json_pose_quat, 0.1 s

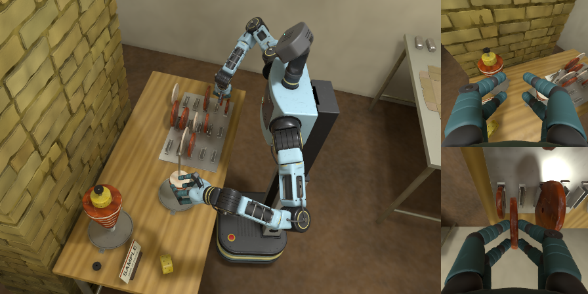R 265 -386 164, -8 -47 -88, 98 -18 1, 7, tips 19 -12 130, 19 11 130, -19 11 130, -19 -12 131. L 451 386 441, 72 -49 -48, -57 -83 0, 26, tips 19 21 131, 19 -21 131, -19 -21 131, -19 21 131. Base. Camera 421 1056 1531, -8 -61 -78, -99 0 10
{"right": {"position": [0.265, -0.386, 0.164], "rotation": [0.163, 0.745, 0.619, -0.187], "gripper": 0.007, "thumb": [0.019, -0.012, 0.130], "index": [0.019, 0.011, 0.130], "middle": [-0.019, 0.011, 0.130], "ring": [-0.019, -0.012, 0.131]}, "left": {"position": [0.451, 0.386, 0.441], "rotation": [0.149, 0.822, -0.255, 0.486], "gripper": 0.026, "thumb": [0.019, 0.021, 0.131], "index": [0.019, -0.021, 0.131], "middle": [-0.019, -0.021, 0.131], "ring": [-0.019, 0.021, 0.131]}, "base": [0.000, 0.000, 0.000]}

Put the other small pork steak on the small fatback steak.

{"right": {"position": [0.264, -0.391, 0.165], "rotation": [0.163, 0.746, 0.617, -0.188], "gripper": 0.000, "thumb": [0.019, -0.002, 0.125], "index": [0.019, -0.006, 0.122], "middle": [-0.019, -0.006, 0.122], "ring": [-0.019, 0.007, 0.121]}}
